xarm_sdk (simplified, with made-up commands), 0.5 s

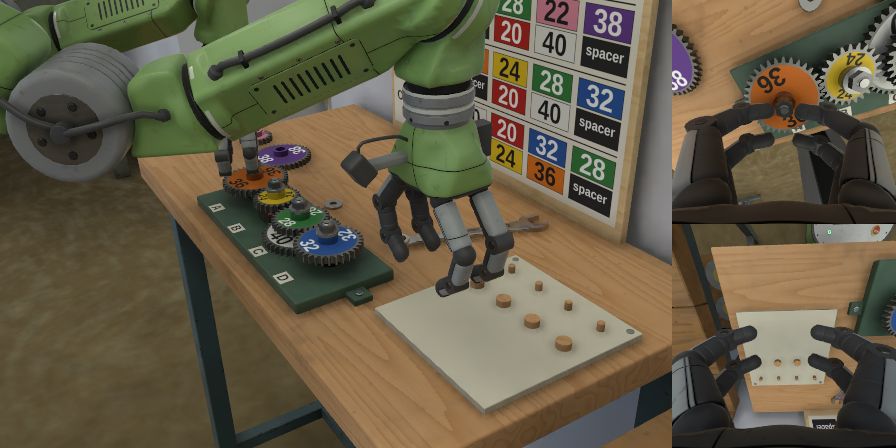R 431 -389 105, 0 0 -100, 0 100 0, 55, tips 19 -35 136, 18 36 135, -18 35 135, -18 -35 135. L 399 46 61, 0 0 -100, -38 -92 0, 20, tips 19 18 131, 18 -18 131, -18 -18 130, -18 18 130. Base. Camera 92 -864 466, 39 79 -47, 88 -47 -7
right.set_servo_cartesian([431.3, -388.5, 105.0, 179.8, 0.1, 179.9])
right.set_gripper_position(368)
right.move_thumb(18.9, -35.2, 135.9)
right.move_index(18.4, 35.5, 135.2)
right.move_middle(-18.4, 35.3, 135.5)
right.move_ring(-18.4, -35.1, 135.1)
left.set_servo_cartesian([398.8, 46.2, 61.1, -179.9, 0.1, -22.5])
left.set_gripper_position(134)
left.move_thumb(18.8, 18.1, 130.6)
left.move_index(18.4, -17.7, 130.8)
left.move_middle(-18.4, -17.9, 130.4)
left.move_ring(-18.4, 17.8, 130.2)
base.move(0.0, 0.0, 0.0)

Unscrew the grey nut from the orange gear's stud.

right.set_servo_cartesian([431.3, -388.5, 105.0, 179.8, 0.1, 179.8])
right.set_gripper_position(370)
right.move_thumb(18.9, -35.8, 135.7)
right.move_index(18.4, 36.0, 135.7)
right.move_middle(-18.4, 35.6, 135.5)
right.move_ring(-18.4, -35.4, 135.2)
left.set_servo_cartesian([398.1, 37.2, 61.2, -180.1, 0.0, 7.0])
left.set_gripper_position(88)
left.move_thumb(18.8, 13.4, 128.9)
left.move_index(18.4, -9.4, 127.9)
left.move_middle(-18.4, -7.4, 128.0)
left.move_ring(-18.4, 8.1, 127.8)
base.move(0.1, 0.0, 0.0)
